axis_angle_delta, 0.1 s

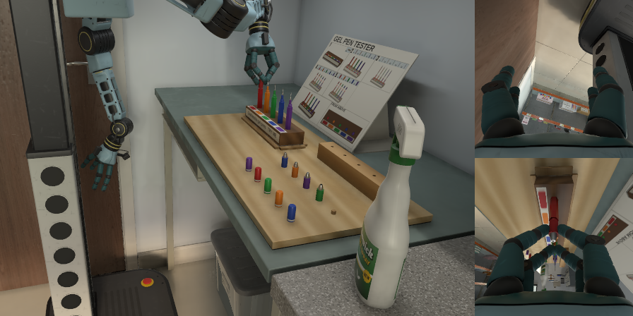R 489 -42 1062, -1 -42 -91, 100 -1 0, 8, tips 18 -13 131, 19 12 131, -19 7 130, -19 -5 130. L -20 284 642, -51 8 -86, 27 -93 -25, 112, tips 19 66 131, 19 -66 131, -19 -66 131, -19 66 131. Base. Camera 15 -1149 1323, 32 86 -40, 94 -32 5

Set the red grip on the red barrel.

right position: -0.8 0.2 0.0; rotation: 0.00 -0.01 -1.00 40.0; gripper: 0.0; thumb: 0.0 0.9 -0.3; index: -0.2 -1.4 -0.6; middle: 0.0 -1.1 -0.5; ring: 0.0 1.1 -0.5
left position: 0.0 0.0 0.0; rotation: 0.93 -0.12 -0.35 0.1; ring: 0.0 0.0 0.0
base: 0.0 0.0 0.0
